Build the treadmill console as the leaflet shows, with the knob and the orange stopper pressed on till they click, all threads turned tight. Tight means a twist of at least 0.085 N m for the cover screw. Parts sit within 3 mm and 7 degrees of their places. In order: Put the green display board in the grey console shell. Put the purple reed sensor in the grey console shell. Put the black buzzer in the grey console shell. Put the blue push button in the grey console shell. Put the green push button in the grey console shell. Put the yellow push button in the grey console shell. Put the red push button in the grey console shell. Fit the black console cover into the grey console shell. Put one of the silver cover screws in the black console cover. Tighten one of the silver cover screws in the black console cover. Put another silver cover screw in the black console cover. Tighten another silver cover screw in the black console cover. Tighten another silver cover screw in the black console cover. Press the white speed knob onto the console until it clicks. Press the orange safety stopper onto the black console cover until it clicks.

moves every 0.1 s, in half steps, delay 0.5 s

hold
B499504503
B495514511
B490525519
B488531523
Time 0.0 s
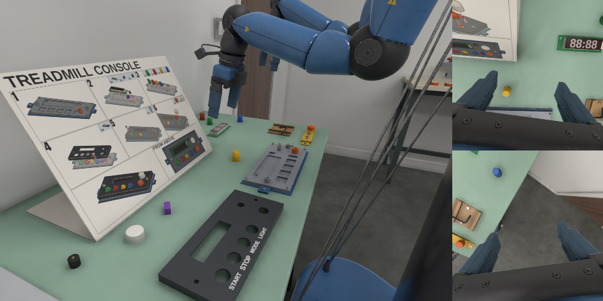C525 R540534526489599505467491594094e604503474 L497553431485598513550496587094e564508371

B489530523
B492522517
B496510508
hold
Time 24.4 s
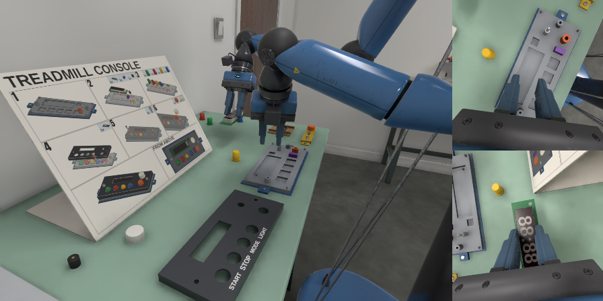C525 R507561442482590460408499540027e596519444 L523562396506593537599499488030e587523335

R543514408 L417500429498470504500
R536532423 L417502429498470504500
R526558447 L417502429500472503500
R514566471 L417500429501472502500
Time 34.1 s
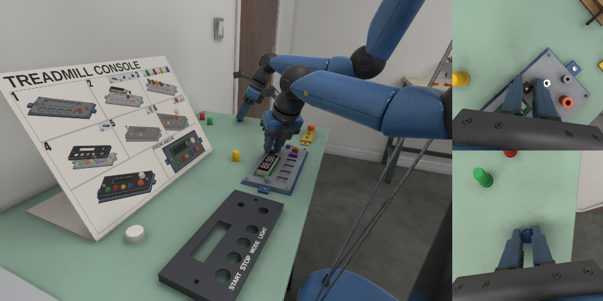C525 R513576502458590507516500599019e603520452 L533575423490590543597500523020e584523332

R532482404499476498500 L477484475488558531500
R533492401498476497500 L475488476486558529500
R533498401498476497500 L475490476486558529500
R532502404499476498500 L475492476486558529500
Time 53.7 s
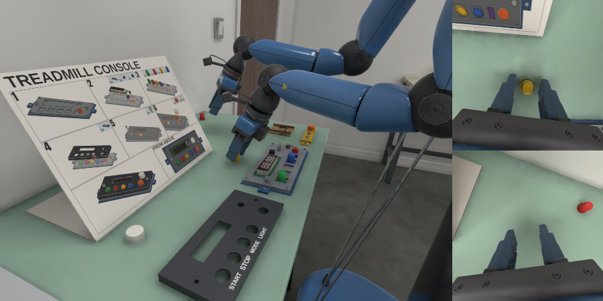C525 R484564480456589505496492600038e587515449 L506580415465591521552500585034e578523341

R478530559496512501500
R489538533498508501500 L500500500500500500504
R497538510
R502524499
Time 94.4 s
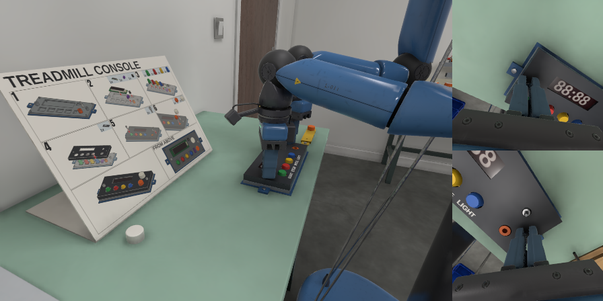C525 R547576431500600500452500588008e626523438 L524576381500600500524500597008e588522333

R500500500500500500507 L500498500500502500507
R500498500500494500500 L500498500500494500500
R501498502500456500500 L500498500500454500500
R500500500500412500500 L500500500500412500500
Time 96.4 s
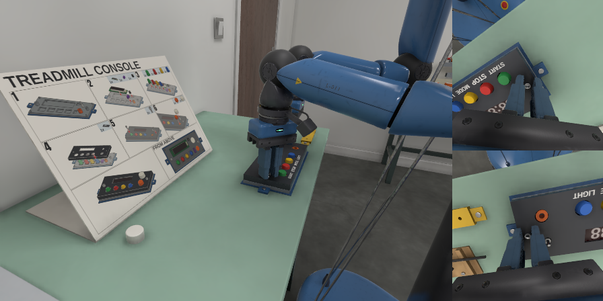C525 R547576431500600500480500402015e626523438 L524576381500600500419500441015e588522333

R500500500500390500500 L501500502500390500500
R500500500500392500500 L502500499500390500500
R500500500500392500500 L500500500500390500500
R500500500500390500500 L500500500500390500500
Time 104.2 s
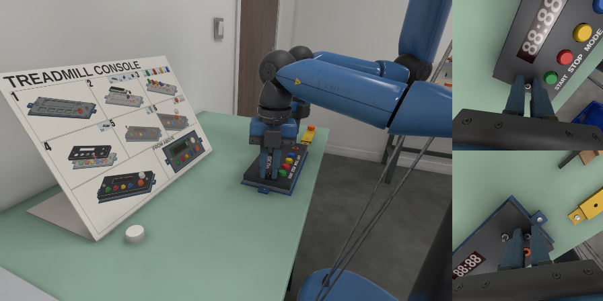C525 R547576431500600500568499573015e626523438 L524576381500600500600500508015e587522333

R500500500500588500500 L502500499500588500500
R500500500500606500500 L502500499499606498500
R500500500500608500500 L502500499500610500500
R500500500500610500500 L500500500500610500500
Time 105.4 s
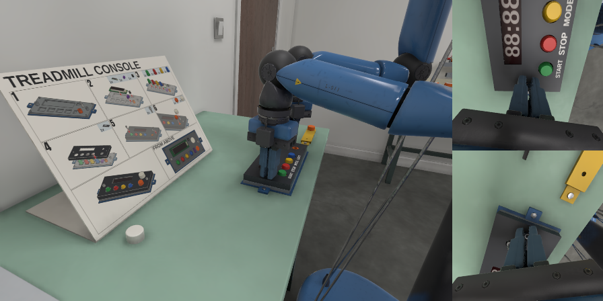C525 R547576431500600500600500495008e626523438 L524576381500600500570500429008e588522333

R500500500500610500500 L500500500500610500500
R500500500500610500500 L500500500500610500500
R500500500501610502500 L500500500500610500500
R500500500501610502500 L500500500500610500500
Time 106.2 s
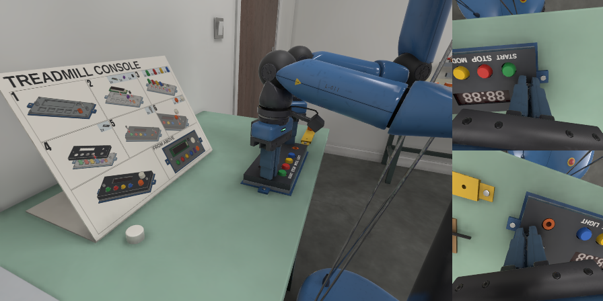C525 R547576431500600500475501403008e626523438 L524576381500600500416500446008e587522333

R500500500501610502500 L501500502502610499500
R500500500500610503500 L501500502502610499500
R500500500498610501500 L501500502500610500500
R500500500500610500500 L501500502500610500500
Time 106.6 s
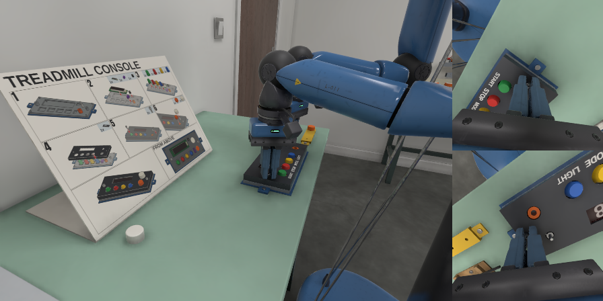C525 R547576431501600500417501445008e626523438 L524576381500600500401500515008e587522333

R500500500500610500500 L501500502500610500500
R500500500501610502500 L501500502500610500500
R500500500501602502500 L502500499500602500500
R500500500500564500500 L502500499500564500500
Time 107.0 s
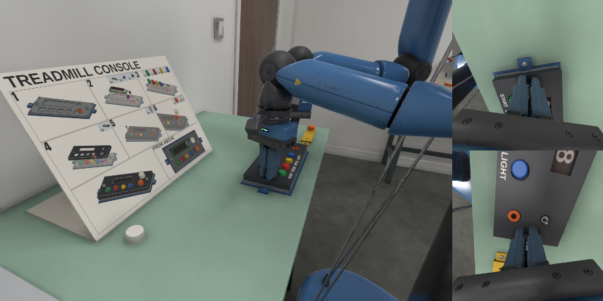C525 R547576431500600500403500524008e626523438 L524576381500600500445500584008e587522333

hold
hold
hold
R501500502500500500510 L502500499500502500510
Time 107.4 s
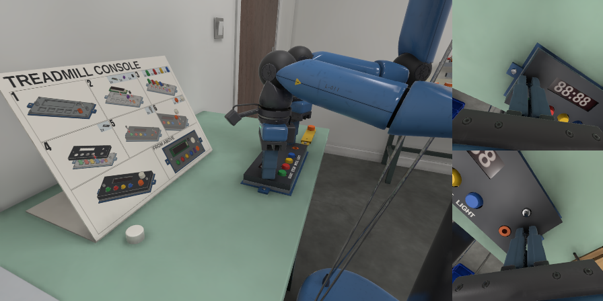C525 R547576431500600500460500592008e626523438 L524577381500600500533500595008e588522333

R501500502500494500507 L502500499502494499507
R501500502500456500500 L502500499500454497500
R500500500500414500500 L502500499499412498500
R500500500500394500500 L502500499500392500500
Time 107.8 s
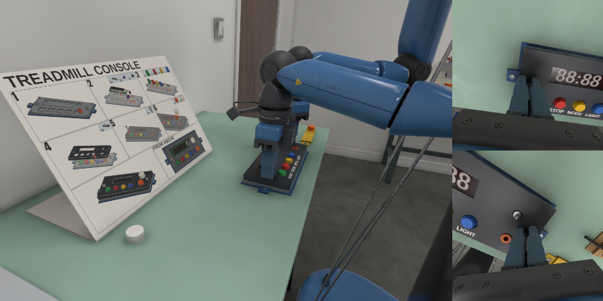C525 R547576431500600500469500595008e626523438 L524577381499600500542500591008e588522333

R500498500500390500500 L500498500500390500500
R502498499500390500500 L500498500500390500500
R502500499500390500500 L498500501500390500500
R500500500500390500500 L500500500500390500500
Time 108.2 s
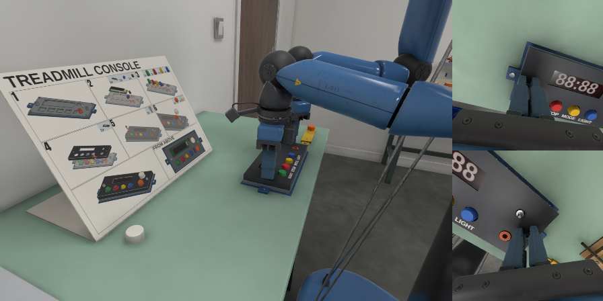C525 R547577431500600500432500574015e626523438 L524577381500600500499500600015e588522333

R500500500499390498500 L500498500500390500500
R500500500499390498500 L500500500500390500500
R500500500500390500500 L500500500500392500500
R500500500500390500500 L500500500500390500500
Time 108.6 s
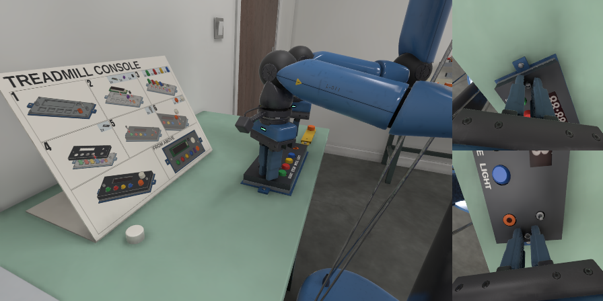C525 R547576431500600500400500510015e627523438 L524577381500600500433500574015e588522332

R500498500500390500500 L500500500500390500500
R500498500500390500500 L500500500500390500500
R500500500500390500500 L500498500500390500500
R500500500500390500500 L501498502500390500500
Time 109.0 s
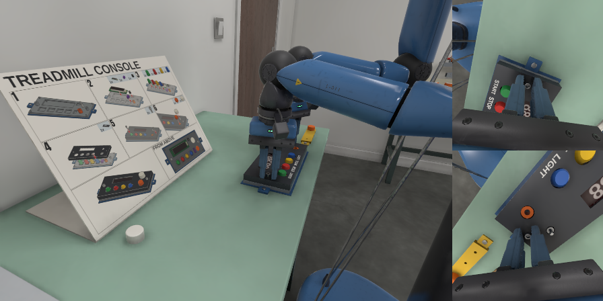C525 R547577431500600500433500425015e626523438 L524577381500600500400500490015e588522332

R500500500500390500500 L501500502502390499500
R500500500502392499500 L500500500502392499500
R500500500502390499500 L499500498500392500500
R500498500500390500500 L500500500500390500500
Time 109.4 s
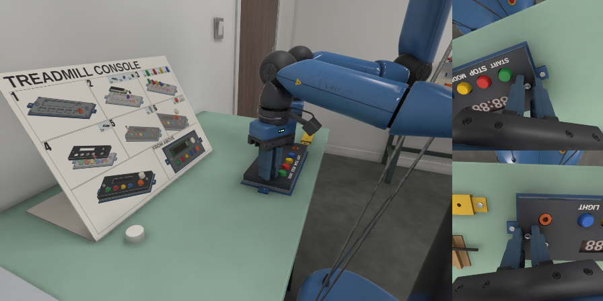C525 R547576431500600500500500400015e626523438 L524576381500600500433500426015e588522333

R500500500500392500500 L500500500500390500500
R500500500500390500500 L502500499500390500500
R500500500500390500500 L500498500500390500500
R500498500500390500500 L500498500500390500500
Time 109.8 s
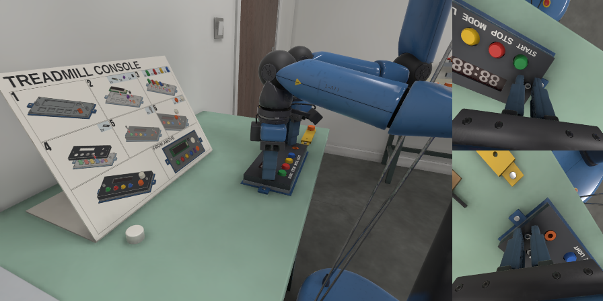C525 R547576431500600501574500433015e626523438 L524576381500600500509500400015e588522333

R501500502500390500500 L500500500500390500500
R500500500500390500500 L500500500500390500500
R502500499500390500500 L500500500500390500500
R502498499500390500500 L500500500500390500500
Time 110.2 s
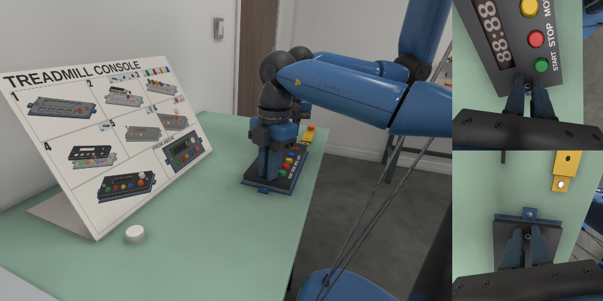C525 R547576431500600500600500509015e626523438 L524576381500600500580500440015e588522333

R500500500500398500485 L502500499500398500485
R500500500500436500500 L500500500500436500500
R500500500500484500500 L500500500500484500500
R500500500500542500500 L500500500500542500500
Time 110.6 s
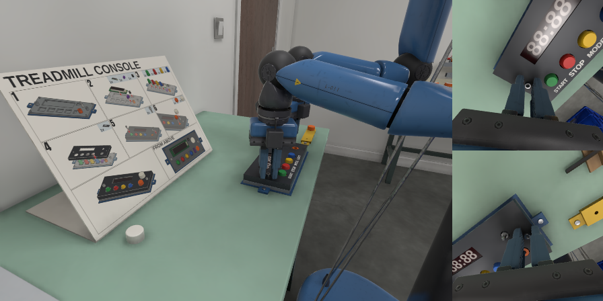C525 R547576431500600500551500586015e626523438 L524577381500600500596500529015e587522333

R500500500500588500500 L500500500500588500500
R500500500500606500500 L500500500500606500500
R500500500500610500500 L500500500500610500500
R500500500500610500500 L500500500500610500500
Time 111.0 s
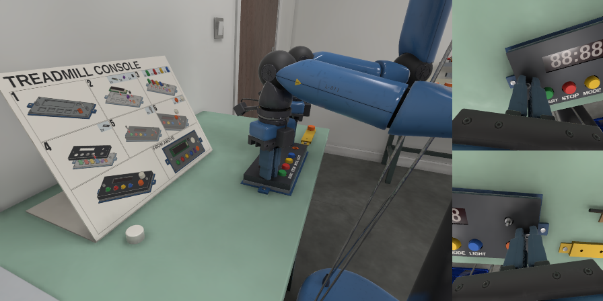C525 R547577431500600500516500599009e627523438 L524577381500600500579500562009e588522333

R500498500500610500500 L500498500500610500500
R501500502500610500500 L500500500500610500500
R501500502500610500500 L501500502500610500500
R501498502500610500500 L501498502500610500500
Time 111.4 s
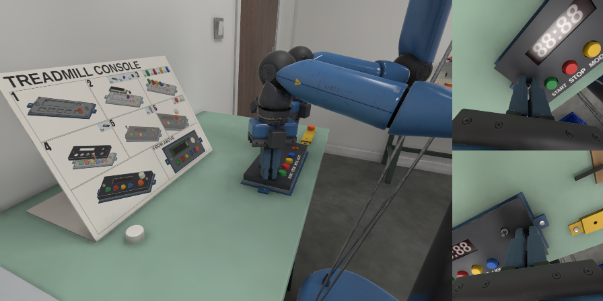C525 R547577431500600500578500562009e626523438 L524577381500600500600500493009e587522333

R501498502500610500500 L500498500500610500500
R501498502500610500500 L500498500500610500500
R501498502500608500500 L500498500500608500500
R501498502500610500500 L500498500500610500500
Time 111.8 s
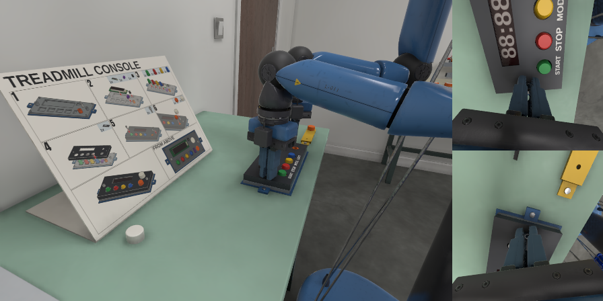C525 R547577431500600500599500484009e626523438 L524577381500600500562500422009e587522333

R501498502500610500500 L502498499500610500500
R501498502500610500500 L502498499500610500500
R503498500500610500500 L502498499500610500500
R503498500500610500500 L502498499500610500500
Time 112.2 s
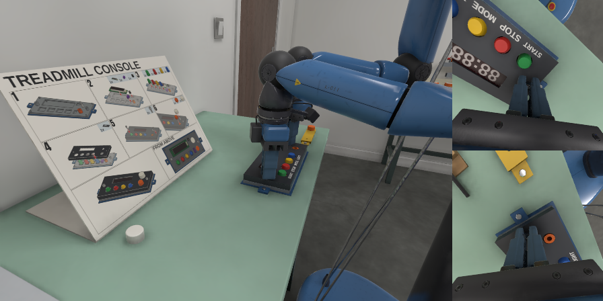C525 R547577431500600500546500411009e626523438 L524577381500600500474500403009e588522333

R503498500502610499500 L500498500500608500500
R503498500502608499500 L500498500500608500500
R502498499500608500500 L500498500500610500500
R502498499500610500500 L500498500500612500500
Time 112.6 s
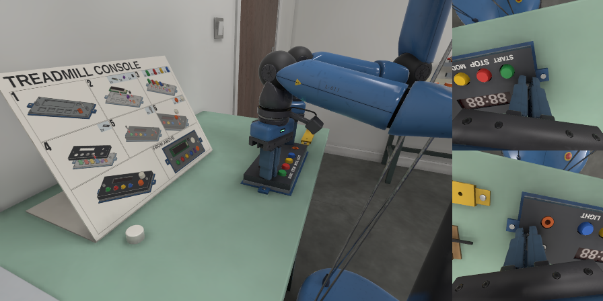C525 R547577431500600500465500406009e626523438 L524577381500600500411500455009e588522332

R502498499500610500500 L500498500500610500500
R502498499500610500500 L500498500500610500500
R500498500500610500500 L500498500500610500500
R500498500501610502500 L500498500500610500500
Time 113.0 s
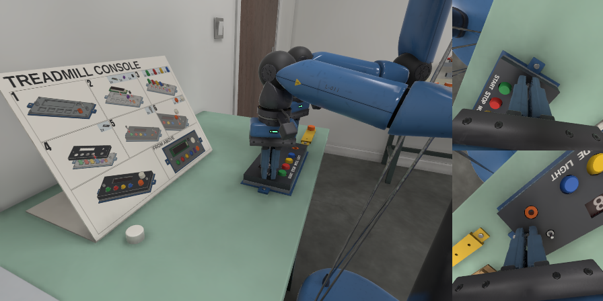C525 R547577431500600500407500463009e626523438 L524577381500600500406500535009e588522333

R500498500501610502500 L500498500500610500500
R500498500500610500500 L500498500500610500500
R500498500500602500500 L500498500500602500500
R500498500500564500500 L500498500500564500500
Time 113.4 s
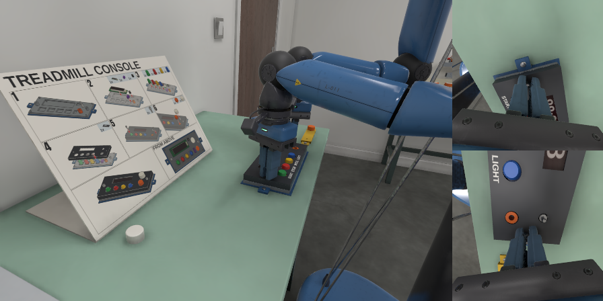C525 R547577431500600500410500544009e626523438 L524577381500600500463500593009e588522333

L500498500500522500500
L500498500500504500500
hold
hold
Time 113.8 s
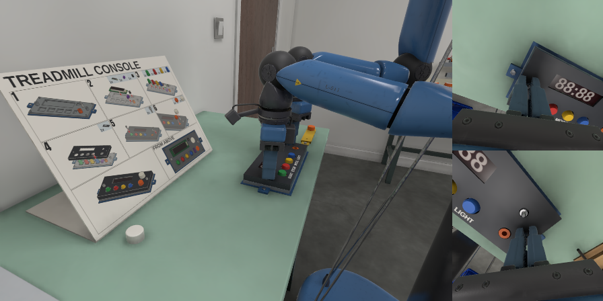C525 R547577431500600500465500594009e626523438 L524577381500600500538500593009e588522333

hold
hold
R500496500 L500496500
hold
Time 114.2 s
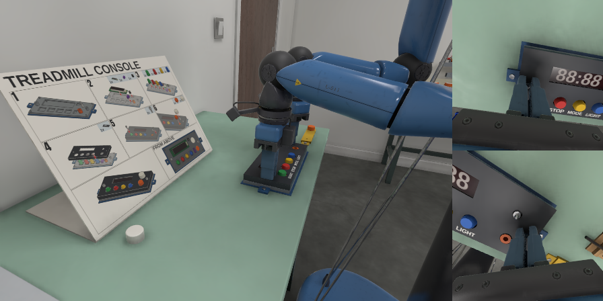C525 R547577431500600500469500595009e626523438 L524577381500600500542500591009e588522333

hold
R500496500500502500510 L500496500500500500510
R500496500500496500507 L500496500500494500507
R500496500500456500500 L500496500500456500500
R500496500500412500500 L500496500500414500500
R500496500500394500500 L500498500500394500500
R503498500500390500500 L502500499500390500500
R503500500500390500500 L502500499500390500500
R500500500500390500500 L500500500500390500500
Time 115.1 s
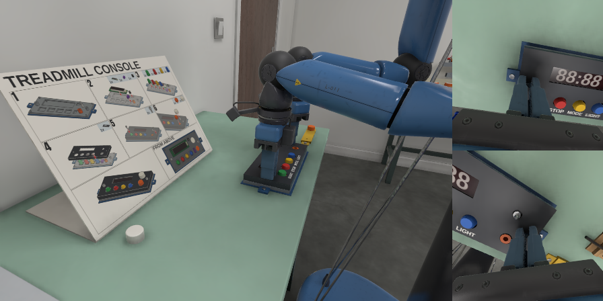C525 R547577431500600500464500593009e626523438 L524577381500600500536500593009e588522333

R500500500500390500500 L500500500500390500500
R500500500500390500500 L500500500500390500500
R500500500500390497500 L500500500500390500500
R500500500500390497500 L500500500500390500500
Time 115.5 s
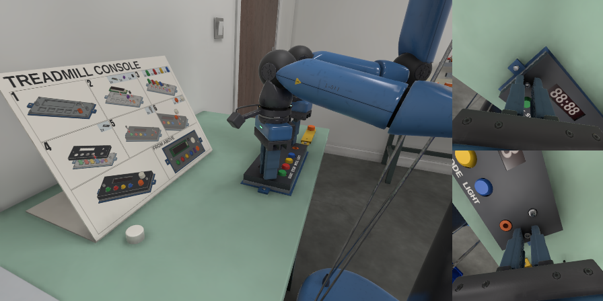C525 R547576431500600500408500539016e626523438 L524576381500600500459500591016e588522333

R500500500500390500500 L500500500500390500500
R500500500500390500500 L502500499500390500500
R500498500500390500500 L503498500500390500500
R500498500500392500500 L501498502502392499500
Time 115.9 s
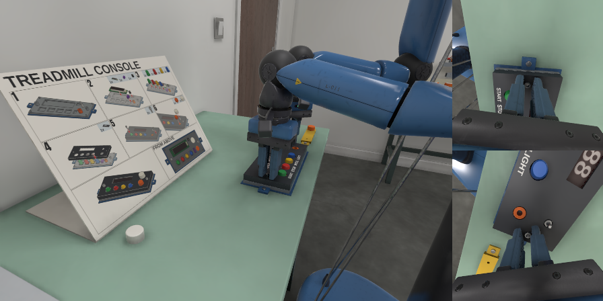C525 R547576431500600500409500458016e626523438 L524576381500600500405500531016e588522333

R502500499500392500500 L500500500502392499500
R500500500500390500500 L499500498500390500500
R500500500500390500500 L500500500500390500500
R500498500502390499500 L500498500500390500500
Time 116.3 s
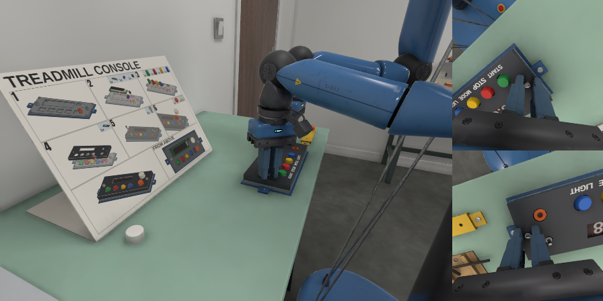C525 R547576431500600501470501405016e626523438 L524576381500600500413500450016e588522332

R500500500502390499500 L500500500500390500500
R500500500500390500500 L500500500500390500500
R500500500499390498500 L500500500500390500500
R500498500500390500500 L500498500500390500500
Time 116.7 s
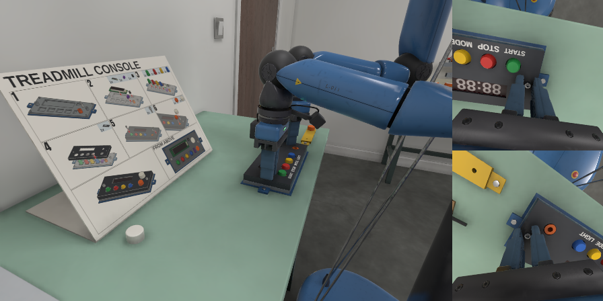C525 R547576431500600500558500419016e627523438 L524576381500600500488500401016e588522333

R500498500500390500500 L500498500500390500500
R502500499500390500500 L500500500500390500500
R500500500500390500500 L500500500500390500500
R500500500500390500500 L500500500500390500500
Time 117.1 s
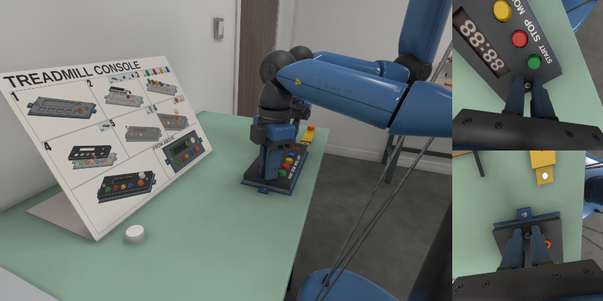C525 R547576431500600500598500479016e626523438 L524576381500600500557500418016e588522333

R500500500500390500500 L500500500500390500500
R500500500500398500484 L500500500500398500484
R500500500500436500500 L500498500500436500500
R500498500500484500500 L502498499500482500500
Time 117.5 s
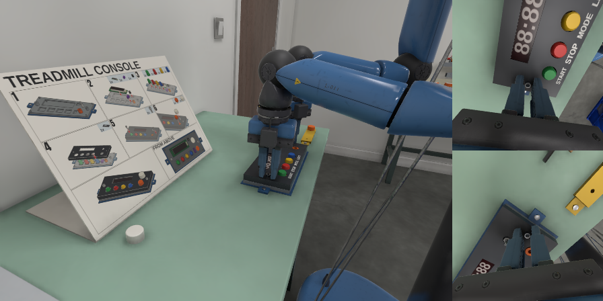C525 R547576431500600500582500558016e626523438 L524576381500600500599500487016e587522333

R500498500500538500500 L502500499500538500500
R500500500500580500500 L500500500500582500500
R501500502500600500500 L500500500500600500500
R501500502500602500500 L500500500501602502500
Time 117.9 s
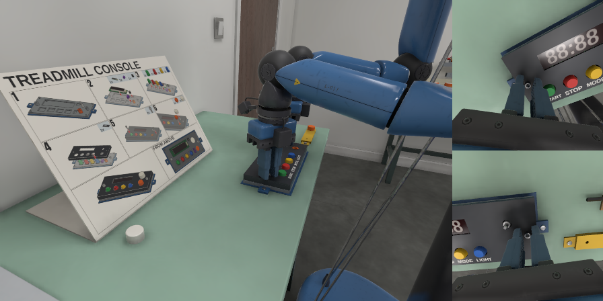C525 R547576431500600500516500599016e626523438 L524576381500600500579500562016e587522333

R501500502500602500500 L500500500501602502500
R501500502500602500500 L500500500500602500500
R501500502500602500500 L500500500500602500500
R501500502502602499500 L500500500500602500500
